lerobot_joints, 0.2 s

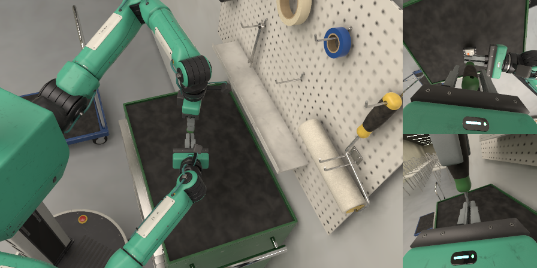R joints 67 -15 -77 68 -55 44 -64, 423 411 175, -46 86 -22, 88 47 0, 5. L joints -17 109 35 120 -66 94 58, 429 407 283, 1 -1 -100, 32 -95 1, 51. Torso joints 727. Camera 706 -203 1168, -21 53 -82, 90 44 5
{"right_j1.pos": 67.2, "right_j2.pos": -14.9, "right_j3.pos": -77.4, "right_j4.pos": 68.0, "right_j5.pos": -55.2, "right_j6.pos": 44.4, "right_j7.pos": -64.4, "right_grip.pos": 4, "left_j1.pos": -17.0, "left_j2.pos": 109.0, "left_j3.pos": 34.5, "left_j4.pos": 120.2, "left_j5.pos": -66.3, "left_j6.pos": 93.8, "left_j7.pos": 58.3, "left_grip.pos": 46, "t1.pos": 726.7}

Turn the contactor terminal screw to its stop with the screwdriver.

{"right_j1.pos": 67.2, "right_j2.pos": -14.9, "right_j3.pos": -77.4, "right_j4.pos": 67.9, "right_j5.pos": -55.0, "right_j6.pos": 44.5, "right_j7.pos": -64.1, "right_grip.pos": 0, "left_j1.pos": -16.8, "left_j2.pos": 109.1, "left_j3.pos": 34.5, "left_j4.pos": 120.6, "left_j5.pos": -67.1, "left_j6.pos": 93.5, "left_j7.pos": 58.6, "left_grip.pos": 46, "t1.pos": 726.7}
